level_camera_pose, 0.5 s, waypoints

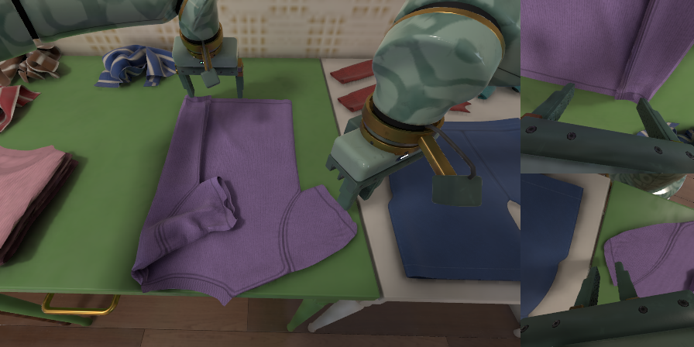R 137 293 189, 1 100 0, -88 1 -47, 25. L -99 309 471, -2 95 31, -100 -2 0, 97. Base. Head 0 52. Camera 1153, 0 79 61, 100 0 0
R534573297501600500412501453025 L475577368498595531400498500097 B500500500 E500500

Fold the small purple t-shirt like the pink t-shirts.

R534575297 L489573367500593536400500500047
